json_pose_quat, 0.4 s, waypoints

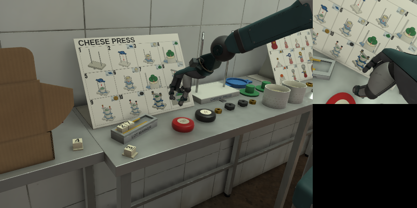R 147 -526 82, 28 -7 -96, -25 -97 0, 25, tips 15 19 124, 15 74 125, 6 44 74. Base. Camera 787 27 430, -64 -65 -40, -73 69 5
{"arm": {"position": [0.147, -0.526, 0.082], "rotation": [0.019, 0.982, -0.123, 0.144], "gripper": 0.025, "thumb": [0.015, 0.019, 0.124], "index": [0.015, 0.074, 0.125], "middle": [0.006, 0.044, 0.074]}, "base": [0.000, 0.000, 0.000]}

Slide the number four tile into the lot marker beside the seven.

{"arm": {"position": [0.148, -0.527, 0.082], "rotation": [0.018, 0.982, -0.122, 0.144], "thumb": [0.016, 0.019, 0.124], "index": [0.015, 0.075, 0.125], "middle": [0.006, 0.043, 0.074]}, "base": [0.097, -0.002, -0.035]}
